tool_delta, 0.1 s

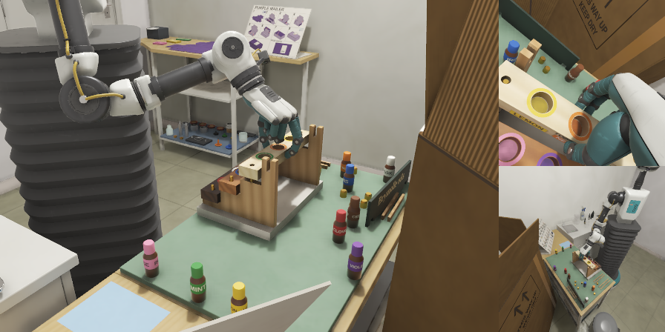R 62 360 833, 2 100 0, 84 -2 -54, 39, tips 15 19 124, 23 73 126, 6 73 126, -10 43 56, -22 41 51. Base. Camera 513, 0 43 90, 100 0 0

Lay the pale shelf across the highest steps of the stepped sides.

R500500509500500500485t501516497i499492499m500492498r500500500l501499501 B500500500
